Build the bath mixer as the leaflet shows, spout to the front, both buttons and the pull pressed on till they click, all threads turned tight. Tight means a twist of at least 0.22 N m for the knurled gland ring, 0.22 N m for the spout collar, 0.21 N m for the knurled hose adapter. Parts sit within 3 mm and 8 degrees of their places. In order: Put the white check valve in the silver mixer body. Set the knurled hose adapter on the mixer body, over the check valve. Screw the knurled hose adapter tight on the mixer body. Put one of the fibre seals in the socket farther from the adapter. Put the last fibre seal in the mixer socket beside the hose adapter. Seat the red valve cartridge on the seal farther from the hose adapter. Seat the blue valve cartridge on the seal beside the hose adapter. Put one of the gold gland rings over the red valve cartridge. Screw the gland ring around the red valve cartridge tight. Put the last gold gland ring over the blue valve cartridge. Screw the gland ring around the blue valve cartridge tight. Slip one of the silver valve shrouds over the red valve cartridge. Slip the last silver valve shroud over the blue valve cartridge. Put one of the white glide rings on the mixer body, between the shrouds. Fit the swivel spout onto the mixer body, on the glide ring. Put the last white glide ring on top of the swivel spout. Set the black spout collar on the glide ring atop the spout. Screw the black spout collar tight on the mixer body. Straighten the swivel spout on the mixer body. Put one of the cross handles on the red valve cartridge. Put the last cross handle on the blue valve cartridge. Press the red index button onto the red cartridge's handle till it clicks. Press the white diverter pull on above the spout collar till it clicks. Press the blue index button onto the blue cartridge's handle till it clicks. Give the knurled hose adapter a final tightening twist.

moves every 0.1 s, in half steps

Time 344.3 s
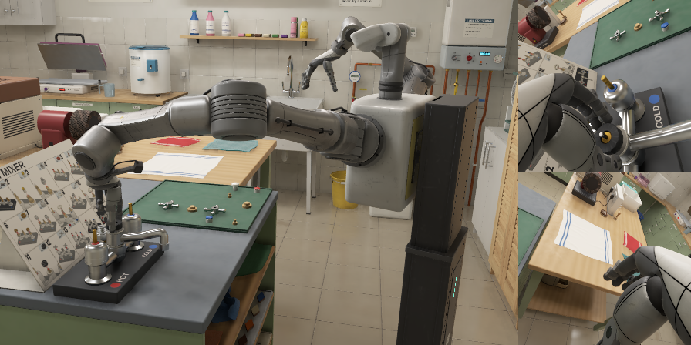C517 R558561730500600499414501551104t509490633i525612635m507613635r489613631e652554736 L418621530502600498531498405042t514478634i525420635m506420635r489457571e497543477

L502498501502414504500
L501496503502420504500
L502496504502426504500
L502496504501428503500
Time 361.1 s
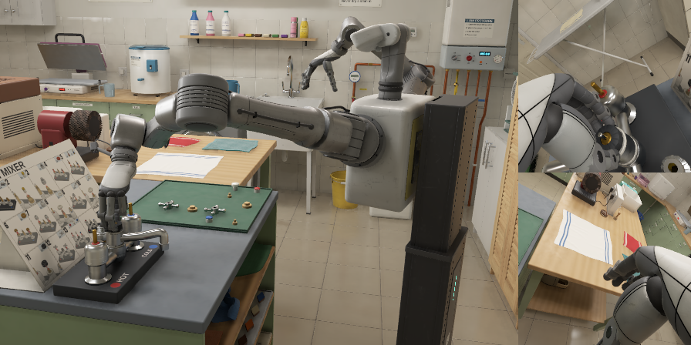C517 R558561730500600499414500551104t509490633i525612635m507613635r489613631e652554736 L417621531500600500500500600028t515472634i526428635m507427635r489457568e478542498

L501498498502536501500t501478494r500500497
L502498501500578500500t501478494r500500497
L502498501500602500500t502474491i498512496m499514494r500499497
L502498501502608501500t502471490i498514496m499516494r500499497
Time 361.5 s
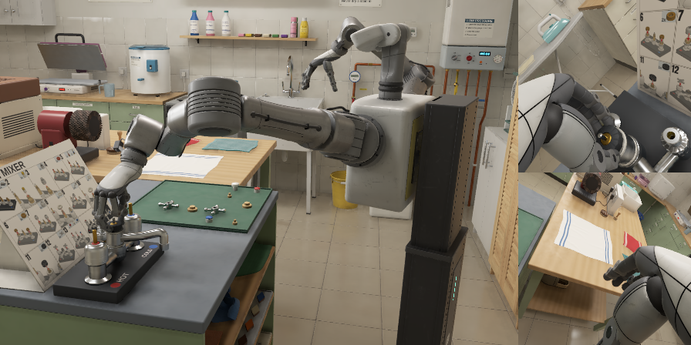C517 R558561730500600499414501551104t509490633i525612635m507613635r489613631e652554736 L417621531500600500555500584028t515472634i525429635m506427635r489456564e484543489

L503498502502610501500t503468488i498516495m499517493r500499497
L503498502502610501500t502468488r500499498
L504498500502610501500t502468488
L504498500503610499500t502469488r500498499
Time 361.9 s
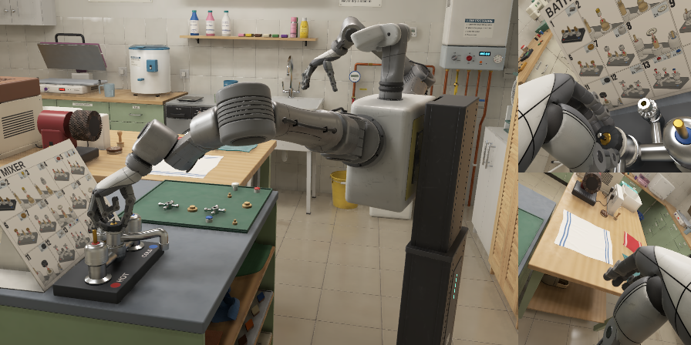C517 R558561730500600499414500551104t509490633i525612635m507613635r489613631e652554736 L418621531501600499599500517027t515471634i525429635m506427635r489455561e500544474

L504498500503602499500t502469488
L504498500503592499500t502469488
L504498500502586501500t502469488
L503498499502578501500t501469488
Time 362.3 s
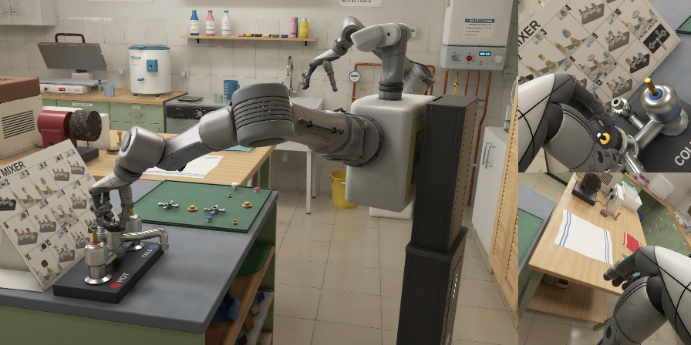C517 R558561730500600499414500551104t509490633i525612635m507613635r489613631e652554736 L418621531500600500587499451027t515472633i525429635m506427635r489454561e508543469

L503498499502572501500t501469488
L503500499500570500500t501469488
L503500499498572499500t501468488i498515495
L503498499498576499500t501468488e454494533
